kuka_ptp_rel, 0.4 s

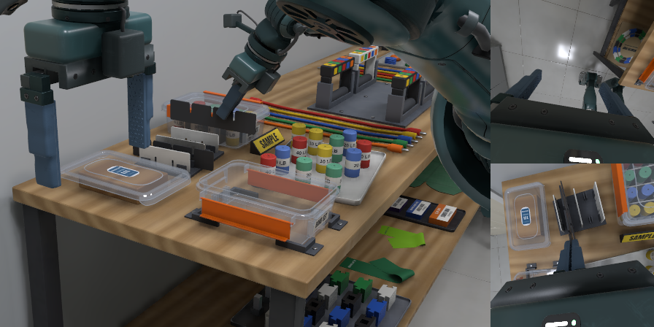R joints 85 38 -84 97 -119 75 -124, 587 -153 876, 51 4 -86, 9 -100 0, 2. L joints -19 119 28 104 118 -89 26, 397 380 1000, 0 0 -100, 0 -100 0, 110. Torso joints 282. Base. Camera 3 802 1213, 46 -81 -36, -86 -50 4

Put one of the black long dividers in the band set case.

R: PTP_REL {A1 -0.76, A2 -2.19, A3 -1.40, A4 16.62, A5 -4.68, A6 9.31, A7 18.62}
R: GRIP(0.4)
